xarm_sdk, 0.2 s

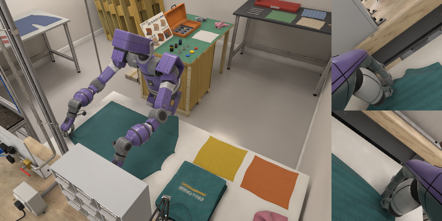R 636 -243 820, 4 0 -100, 100 -1 4, 0, tips 17 46 121, 19 59 126, 5 55 124, -12 51 122. L 730 233 832, 3 0 -100, -100 0 -3, 0, tips 18 -47 120, 25 -58 126, 4 -53 123, -12 -51 122. Base. Camera 1227 947 2067, -61 -42 -67, -55 83 -2
right.set_servo_cartesian([636.5, -243.0, 819.9, 177.8, 0.1, 89.7])
right.set_gripper_position(0)
right.move_thumb(16.8, 45.7, 121.3)
right.move_index(19.1, 58.9, 125.7)
right.move_middle(4.6, 54.6, 123.6)
right.move_ring(-12.3, 51.3, 121.7)
left.set_servo_cartesian([729.8, 233.4, 831.9, -178.3, 0.0, -90.0])
left.set_gripper_position(0)
left.move_thumb(18.2, -47.5, 120.4)
left.move_index(24.7, -58.4, 125.5)
left.move_middle(4.2, -52.7, 123.5)
left.move_ring(-12.3, -51.5, 121.7)
base.move(0.0, 0.0, 0.0)

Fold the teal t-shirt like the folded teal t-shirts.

right.set_servo_cartesian([632.5, -244.0, 831.0, 174.3, 0.0, 89.7])
right.move_thumb(19.8, 72.4, 106.2)
right.move_index(19.8, 35.5, 115.5)
right.move_middle(4.6, 47.1, 119.7)
right.move_ring(-12.3, 51.1, 121.7)
left.set_servo_cartesian([717.5, 233.4, 858.0, -175.8, 0.0, -90.0])
left.move_thumb(19.6, -71.1, 106.8)
left.move_index(19.2, -35.6, 115.5)
left.move_middle(4.3, -46.9, 120.4)
left.move_ring(-12.3, -50.5, 121.7)
